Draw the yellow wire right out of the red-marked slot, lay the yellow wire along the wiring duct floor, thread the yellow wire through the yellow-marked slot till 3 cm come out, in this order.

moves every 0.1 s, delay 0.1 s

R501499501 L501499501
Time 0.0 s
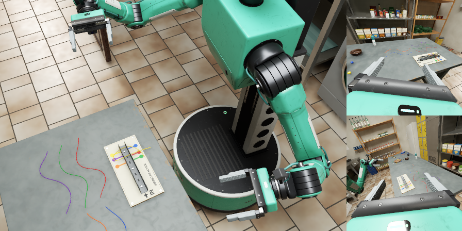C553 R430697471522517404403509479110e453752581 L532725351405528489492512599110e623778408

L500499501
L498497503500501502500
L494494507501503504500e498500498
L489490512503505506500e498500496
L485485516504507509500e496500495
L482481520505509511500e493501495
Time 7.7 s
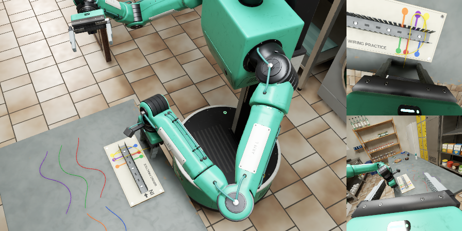C553 R430697471522517404403509479110e453752581 L475770417487599493451500587071e542734354

hold
L501500500500500500497
hold
L500500500500500500497
hold
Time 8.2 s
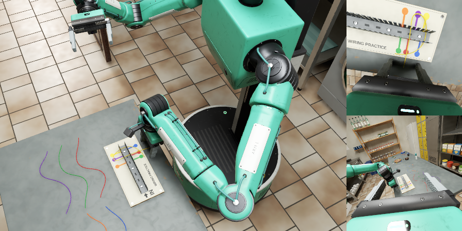C553 R430697471522517404403509479110e453752581 L475770417488599493451500587062e542734354

L500500500499500501497
hold
L501500501500500500497
hold
L501500500500500500497
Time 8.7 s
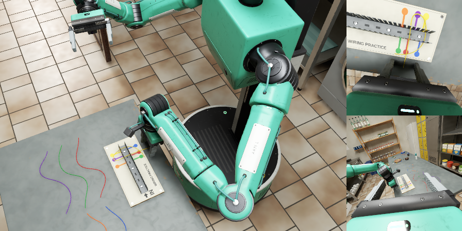C553 R430697471522517404403509479110e453752581 L475770417487599493451500587056e542734354

hold
L501500500500500500497
hold
L501500500500500500497
hold
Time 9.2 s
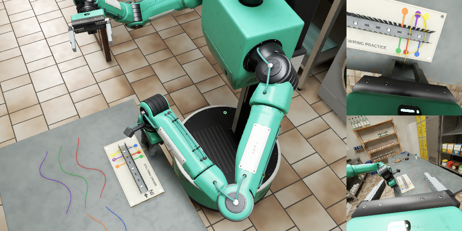C553 R430697471522517404403509479110e453752581 L475770417487599493451500587048e542734354

L501500500500500500497
hold
L500500500500500500497
hold
L500500500500500500497
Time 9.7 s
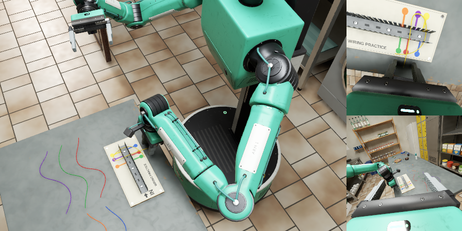C553 R430697471522517404403509479110e453752581 L475770417488599493451500587041e542734354

hold
L501500501499500501497
hold
L501500500500500500497
hold
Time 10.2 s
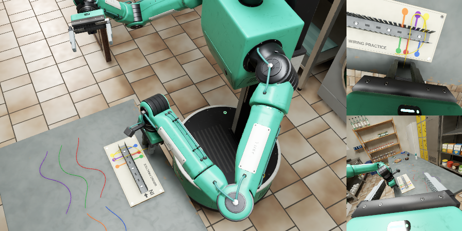C553 R430697471522517404403509479110e453752581 L475770417487599492451500587032e542734354

L501500500500500500497
hold
L501500500500500500497
hold
L500500500500500500497
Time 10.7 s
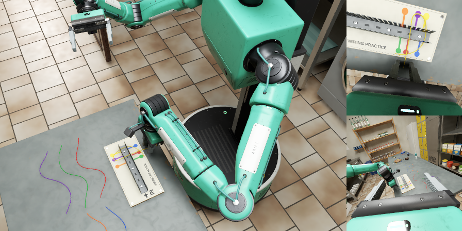C553 R430697471522517404403509479110e453752581 L475770417487599493451500587026e542734354

hold
L500500501500500500497
hold
L501500500500500500497
hold
